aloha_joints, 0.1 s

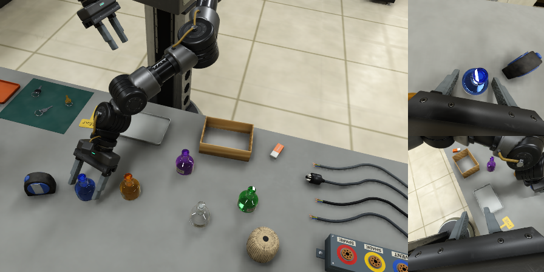R joints 98 1 -76 96 -69 3 -80, 460 154 1058, 2 57 -82, 100 -3 0, 36. L joints 81 25 -102 58 -33 -18 -67, 804 259 830, 68 -6 -73, -9 -100 0, 74. Torso joints 691. Camera 1121 701 1613, -62 -23 -75, -43 90 8
[1.411, 0.437, -1.776, 1.006, -0.584, -0.314, -1.174, 0.67, 1.704, 0.016, -1.327, 1.672, -1.197, 0.059, -1.388, 0.33, 0.691]

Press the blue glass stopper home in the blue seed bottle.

[1.411, 0.437, -1.776, 1.006, -0.585, -0.314, -1.174, 0.67, 1.704, 0.016, -1.327, 1.671, -1.197, 0.059, -1.389, 0.33, 0.691]
